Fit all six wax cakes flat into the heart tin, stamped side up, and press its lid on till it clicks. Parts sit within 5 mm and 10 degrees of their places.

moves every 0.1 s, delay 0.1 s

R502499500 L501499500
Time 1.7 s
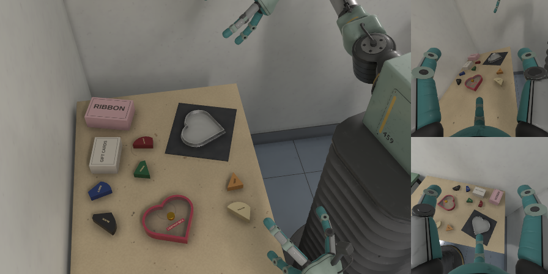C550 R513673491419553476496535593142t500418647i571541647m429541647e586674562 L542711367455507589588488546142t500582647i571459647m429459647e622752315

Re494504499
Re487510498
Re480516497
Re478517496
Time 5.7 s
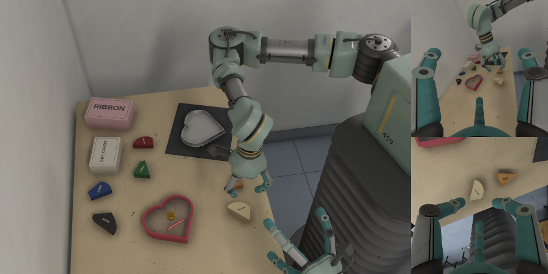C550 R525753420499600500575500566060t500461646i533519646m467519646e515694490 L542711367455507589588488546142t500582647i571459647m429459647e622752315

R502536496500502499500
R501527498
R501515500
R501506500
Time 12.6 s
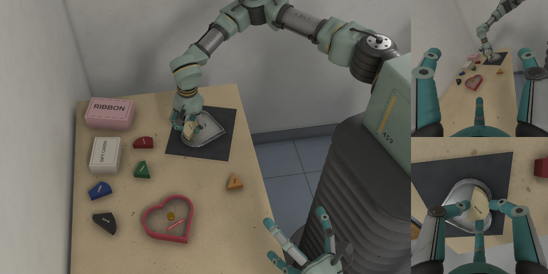C550 R487772492501600500429500570038t500473646i524514646m477514646e538691535 L542711367455507589588488546142t500582647i571459647m429459647e622752315

R500505500500500500500t500506498i493494497m507495497
R500503500t500502499i497498499m503498499
R500500499t500499500i501500500m499500500
Rt500498500i502501500m498501500
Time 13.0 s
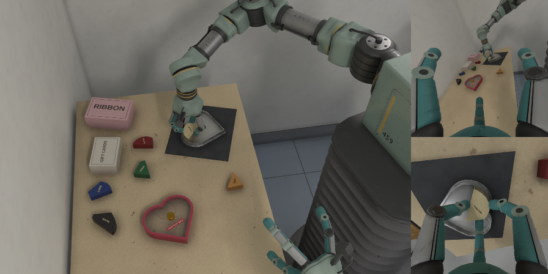C550 R486774492501600500429501570040t500472646i524514646m476514646e538691535 L542711367455507589588488546142t500582647i571459647m429459647e622752315

Rt500497500i503502500m497502500
Rt500498500
hold
Rt500499500
hold
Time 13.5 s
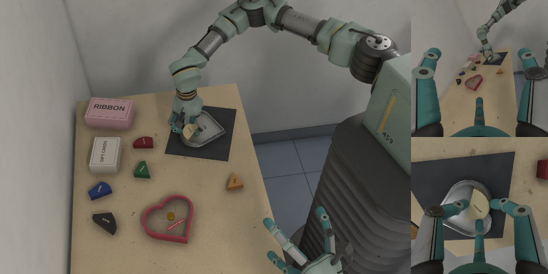C550 R486774492501600500429501570048t500468646i528516646m472516646e537691535 L542711367455507589588488546142t500582647i571459647m429459647e622752315

Ri501500500m499501500
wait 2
R501491500
R502484499500499500500
R507477492500494500500e499489500
R514475483500486500500t500499500i501501500m499500500
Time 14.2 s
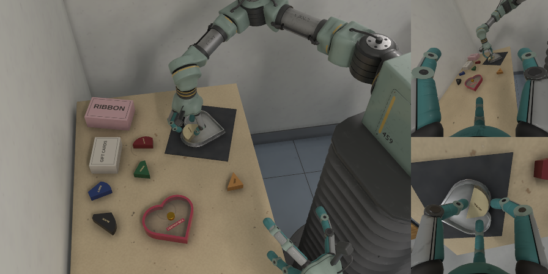C550 R487770492501600500428501569048t500468646i528516646m472516646e538690535 L542711367455507589588488546142t500582647i571459647m429459647e622752315

R524481468500474500500
R532488456500463500500t500499500
R539495446500455500500
R542498442500452500500
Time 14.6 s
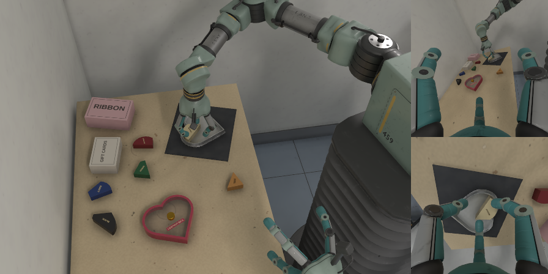C550 R495766480501600500408500540050t500467647i529516646m471516646e536687533 L542711367455507589588488546142t500582647i571459647m429459647e622752315

R543499440499451500500
R544499440499450500500
R544498440499450500500
R543499442500451500500e473493455
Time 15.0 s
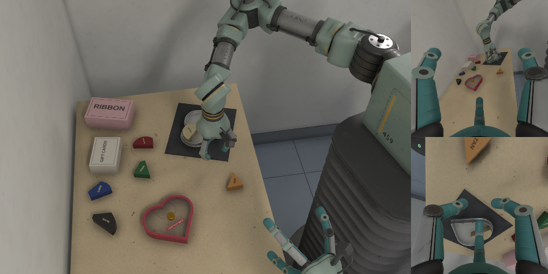C550 R508766460500600500401500485050t500467647i529516646m471516646e529686524 L542711367455507589588488546142t500582647i571459647m429459647e622752315

R540501447500455500500
R534504454500461500500
R524510468500473500500
R514514482
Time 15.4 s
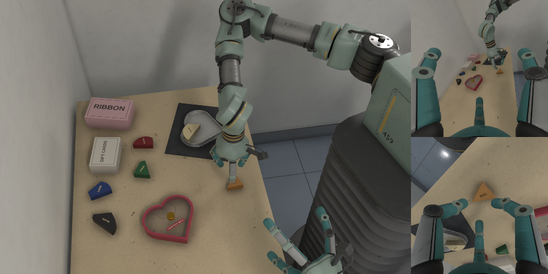C550 R520768443500600501419500441050t500467647i529517646m471516646e522685510 L542711367455507589588488546142t500582647i571459647m429459647e622752315

R506513494
R503507499499499500500
hold
hold
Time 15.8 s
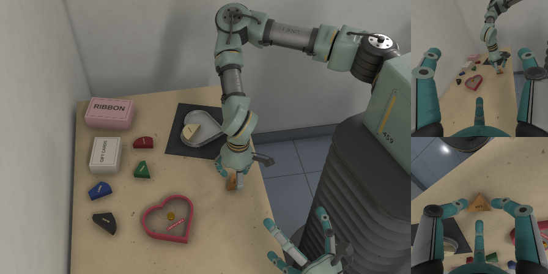C550 R521771442500600500421500439050t500467647i529517646m471516646e521687508 L542711367455507589588488546142t500582647i571459647m429459647e622752315

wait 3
R500499501
hold
hold
R501499501
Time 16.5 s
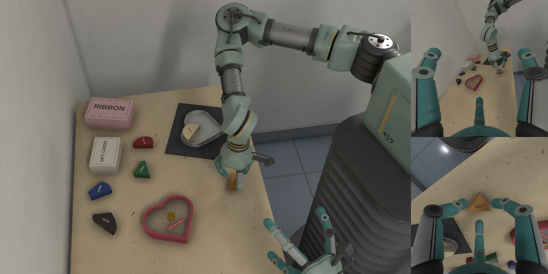C550 R521771443500600500421500439050t500467647i529517646m471516646e521687509 L542711367455507589588488546142t500582647i571459647m429459647e622752315

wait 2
R501504500t500502500i498499500m503499500
R501510500t500506498i493496498m507496498
R501514500t500504500i496498500m504498500
R501514500t500501500i499500500m501500500
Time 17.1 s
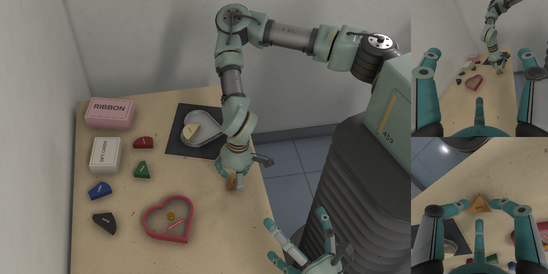C550 R521774443500600500421500439040t500472646i524514646m476514646e521689508 L542711367455507589588488546142t500582647i571459647m429459647e622752315

R501510500t500503500i497498500m503498500
Rt500501500i499500500m501500500
Rt500504499i495497499m505497499
Rt500501500i499500500m501500500
